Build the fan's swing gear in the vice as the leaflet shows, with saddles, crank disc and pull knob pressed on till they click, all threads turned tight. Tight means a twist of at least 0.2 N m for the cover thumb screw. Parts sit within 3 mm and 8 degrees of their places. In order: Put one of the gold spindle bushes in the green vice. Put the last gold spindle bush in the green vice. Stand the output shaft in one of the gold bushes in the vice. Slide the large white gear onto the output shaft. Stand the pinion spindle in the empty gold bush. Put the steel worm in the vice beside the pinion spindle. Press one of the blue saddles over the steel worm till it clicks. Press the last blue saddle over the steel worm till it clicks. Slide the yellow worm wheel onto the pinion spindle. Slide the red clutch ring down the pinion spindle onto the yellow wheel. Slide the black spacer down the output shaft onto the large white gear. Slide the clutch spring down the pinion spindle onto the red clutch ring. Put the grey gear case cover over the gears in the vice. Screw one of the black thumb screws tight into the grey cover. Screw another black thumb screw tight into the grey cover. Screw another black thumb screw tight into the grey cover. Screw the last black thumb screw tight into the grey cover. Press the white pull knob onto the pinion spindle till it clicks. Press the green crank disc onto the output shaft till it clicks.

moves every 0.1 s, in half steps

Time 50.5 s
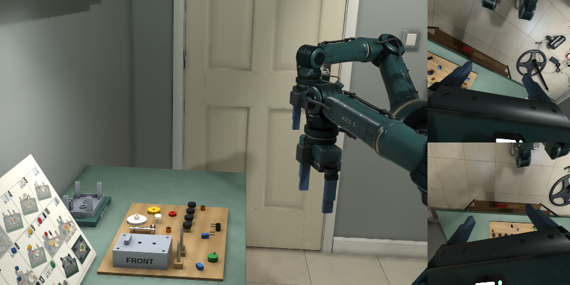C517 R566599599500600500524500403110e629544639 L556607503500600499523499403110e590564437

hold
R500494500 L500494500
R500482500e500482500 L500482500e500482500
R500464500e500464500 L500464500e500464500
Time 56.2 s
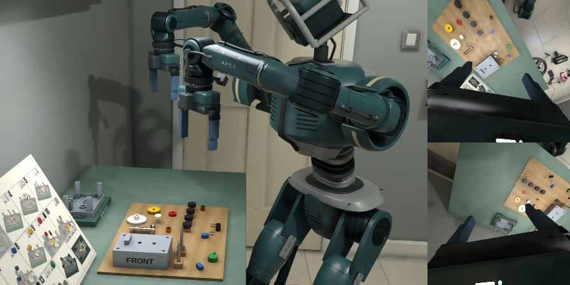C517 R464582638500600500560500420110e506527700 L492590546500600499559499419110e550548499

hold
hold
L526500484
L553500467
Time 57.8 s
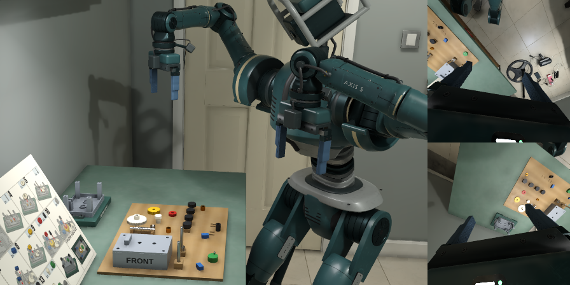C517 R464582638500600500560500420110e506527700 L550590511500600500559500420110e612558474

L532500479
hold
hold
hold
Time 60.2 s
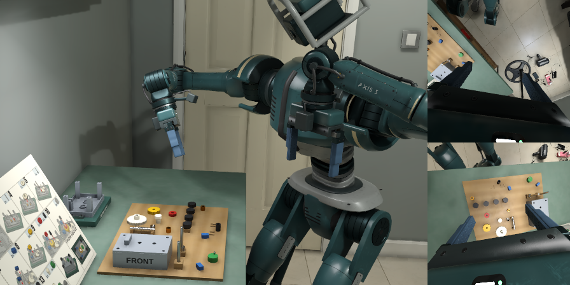C517 R479615594532590471498470405110e467578681 L554590508500600499559499419110e617560475

R557516431519502508500e449480400
R551514443519502510500e459466402
R543516455520504515500e468458407 Le506496501
R535516467520504518500e479454411
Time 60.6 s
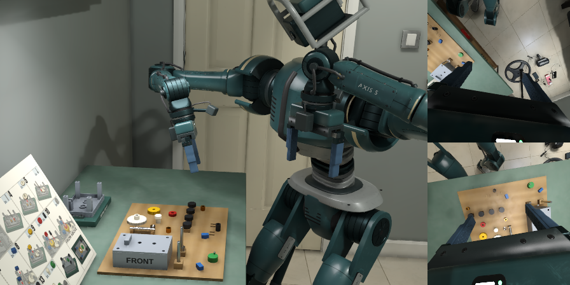C517 R491619581527595483498483401110e459572660 L554590508500600499559499419110e617559475

R527516476516504520500e487452423
R520516484515504521500e493452434
R512512490512504521500e499452442
R506512495511506520500e504458448
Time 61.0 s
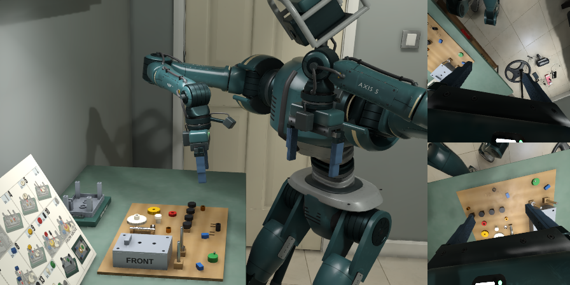C517 R496623576510599495496496400110e457562645 L554590508500600499559499419110e617559475

R502508496508506516500e504466461
R500506497506504511500e504472473
R499504498503502507500
hold
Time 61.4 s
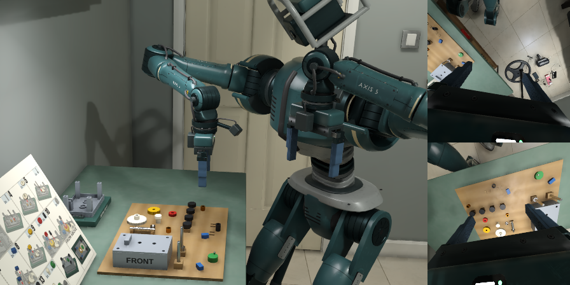C517 R496624575501600500493500400110e458556639 L554590508500600499559499419110e617559475

hold
hold
hold
R501500502500498500500
hold
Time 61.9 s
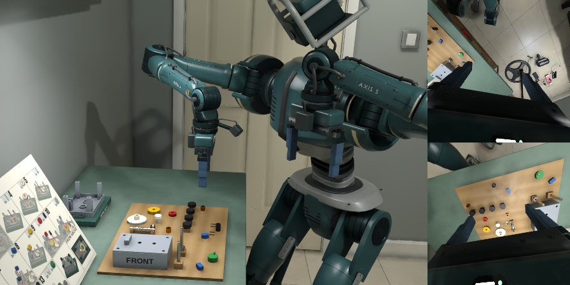C517 R497624575500600500493500400110e458556638 L554590508500600499559499419110e617559475

hold
hold
R483518498500502500460
R466536497500502500460
R451554496500504500460
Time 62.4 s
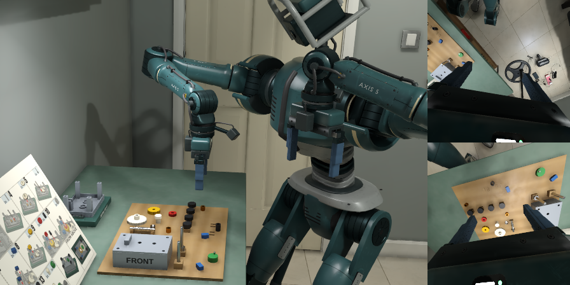C517 R493628575500600500493500400098e458558639 L554590508500600499559499419110e617559475

R442562495500504500460
R437568495500504500460
R437570495500504500460e496530508
R442570495498504501460e499528498
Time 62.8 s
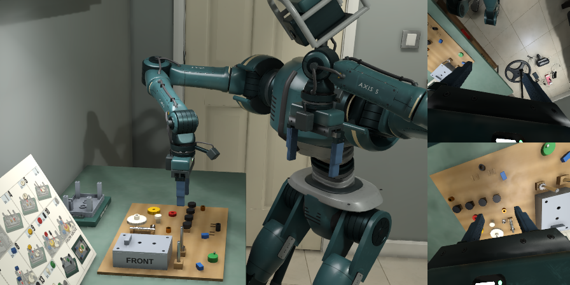C517 R481641573501600500490500401062e457566641 L554590508500600499559499419110e617559475

R449568495500504503464
R467560498
R484546500
R497526500
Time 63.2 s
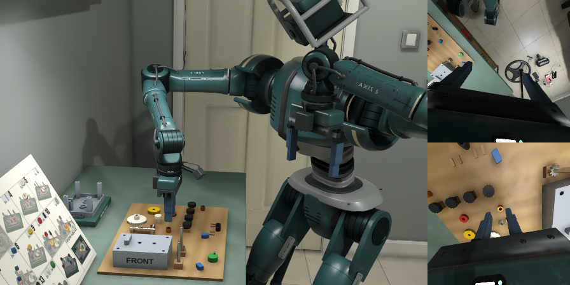C517 R473654573500600500488500401026e457572640 L554590508500600499559499419110e617559475

hold
R500500500
hold
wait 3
R497514497
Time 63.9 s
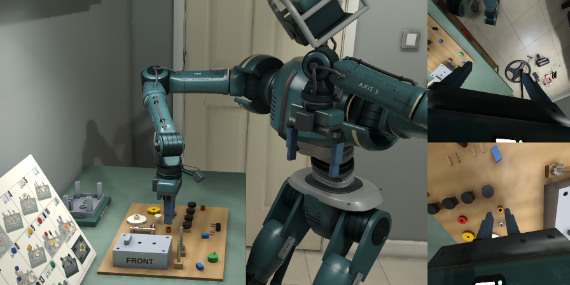C517 R473655573500600500488500401026e457572640 L554590508500600499559499419110e617559475

R496528495
R497536497
R499530498
R500518500
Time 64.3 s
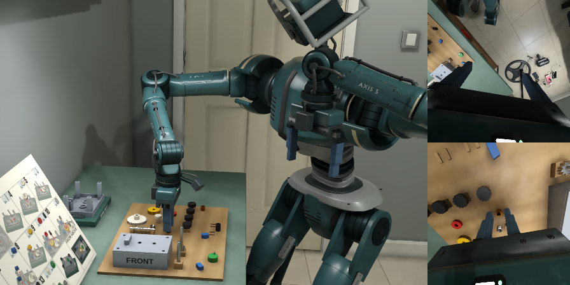C517 R473661572500600500488500401026e457576638 L554590508500600499559499419110e617559475

R500506500
hold
hold
R500500500499500498474
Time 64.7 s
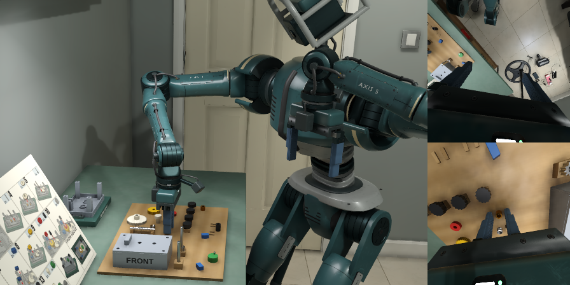C517 R473662572500600500488500401026e457576638 L554590508500600499559499419110e617559475

hold
hold
hold
hold
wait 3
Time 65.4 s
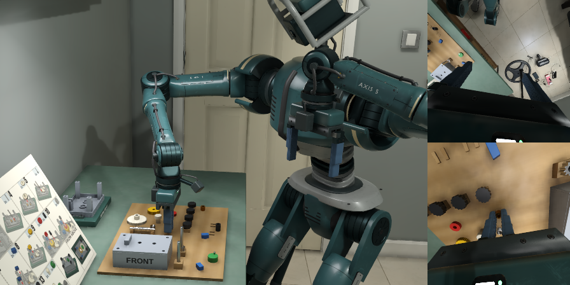C517 R473662572500600500488500401012e457576639 L554590508500600499559499419110e617559475

R498472501
R497442503e498464510
R484416508
R468412518
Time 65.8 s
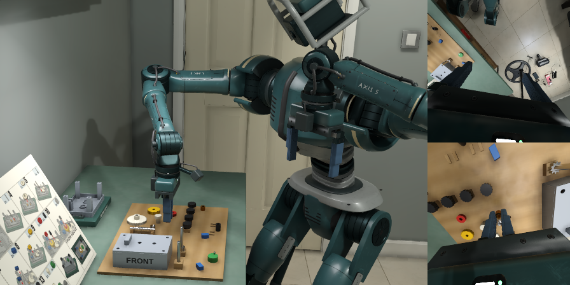C517 R471652573500600499488499401012e457571642 L554590508500600499559499419110e617559475

R444428533502498499500 L500498500
R424454546
R409478553500498500500
R406492556500498500500e509496552
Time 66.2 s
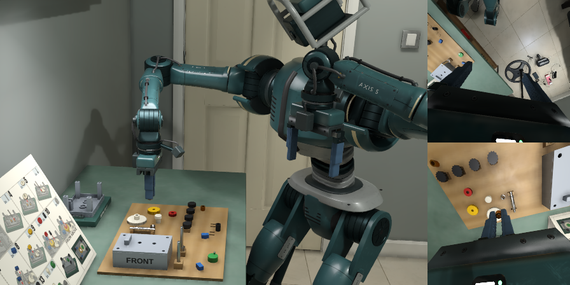C517 R457641581501600499489499401012e458566654 L554590508500600499559499419110e617559475

R406500559500496500500e508500542
R405500557e508504535
R405500557501496502500e507504528
R405500557e505502519
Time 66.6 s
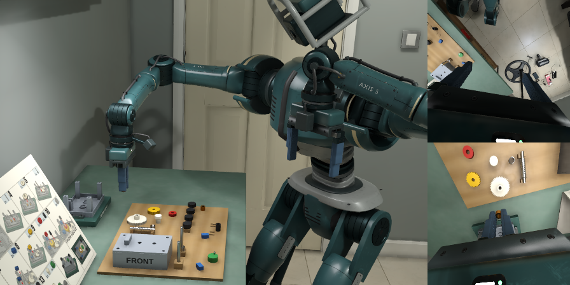C517 R437640592501600499492499400012e459567662 L554590508500600499559499419110e617559475

R406500559
R406502559500498500500
R406502556500496500500
R412506551
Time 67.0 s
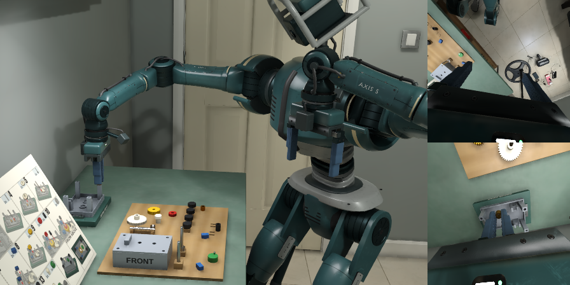C517 R419641603501600499493499400012e459569663 L554590508500600499559499419110e617559475

R438522538501498502500
R465534521501498502500
R488528507
hold
